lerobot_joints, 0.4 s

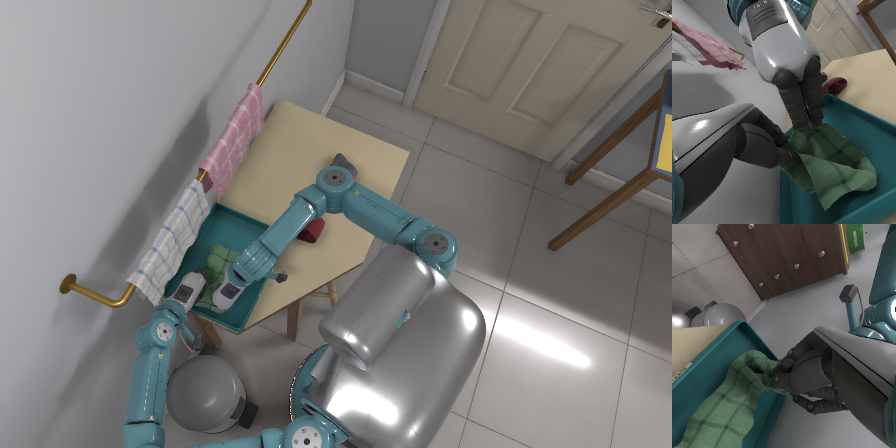R joints 84 11 -78 104 57 -76 -12, 466 65 931, 44 -20 -88, -3 97 -23, 0, tips 15 39 125, 21 50 126, 4 47 126. L joints 89 50 -95 101 -54 26 124, 523 85 921, 16 -38 -91, -22 89 -41, 0, tips 14 -39 126, 22 -50 125, 4 -51 126. Torso joints 258. Base. Camera 122 270 2213, 16 -38 -91, -82 -57 10
{"right_j1.pos": 84.3, "right_j2.pos": 11.0, "right_j3.pos": -78.5, "right_j4.pos": 104.4, "right_j5.pos": 56.8, "right_j6.pos": -75.9, "right_j7.pos": -11.8, "right_grip.pos": 0, "right_thumb_x.pos": 15.0, "right_thumb_y.pos": 39.0, "right_thumb_z.pos": 125.0, "right_index_x.pos": 20.6, "right_index_y.pos": 50.1, "right_index_z.pos": 125.5, "right_middle_x.pos": 3.9, "right_middle_y.pos": 47.0, "right_middle_z.pos": 125.8, "left_j1.pos": 89.4, "left_j2.pos": 49.7, "left_j3.pos": -94.8, "left_j4.pos": 100.6, "left_j5.pos": -54.5, "left_j6.pos": 26.3, "left_j7.pos": 124.2, "left_grip.pos": 0, "left_thumb_x.pos": 13.8, "left_thumb_y.pos": -38.6, "left_thumb_z.pos": 125.6, "left_index_x.pos": 22.1, "left_index_y.pos": -49.5, "left_index_z.pos": 125.4, "left_middle_x.pos": 4.3, "left_middle_y.pos": -50.7, "left_middle_z.pos": 125.6, "t1.pos": 258.2, "forward.pos": 0.0, "left.pos": 0.0, "turn_left.pos": 0.0}

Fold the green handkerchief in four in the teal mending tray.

{"right_j1.pos": 80.4, "right_j2.pos": 21.3, "right_j3.pos": -75.0, "right_j4.pos": 108.9, "right_j5.pos": 61.1, "right_j6.pos": -68.3, "right_j7.pos": -19.4, "right_grip.pos": 0, "right_thumb_x.pos": 16.3, "right_thumb_y.pos": 52.4, "right_thumb_z.pos": 120.5, "right_index_x.pos": 19.8, "right_index_y.pos": 40.5, "right_index_z.pos": 122.5, "right_middle_x.pos": 4.9, "right_middle_y.pos": 43.3, "right_middle_z.pos": 123.1, "left_j1.pos": 104.5, "left_j2.pos": 38.8, "left_j3.pos": -109.8, "left_j4.pos": 98.6, "left_j5.pos": -67.1, "left_j6.pos": 25.3, "left_j7.pos": 146.7, "left_grip.pos": 0, "left_thumb_x.pos": 16.2, "left_thumb_y.pos": -54.3, "left_thumb_z.pos": 120.7, "left_index_x.pos": 20.3, "left_index_y.pos": -39.9, "left_index_z.pos": 122.5, "left_middle_x.pos": 4.6, "left_middle_y.pos": -46.6, "left_middle_z.pos": 123.5, "t1.pos": 258.2, "forward.pos": 0.0, "left.pos": 0.1, "turn_left.pos": 0.0}
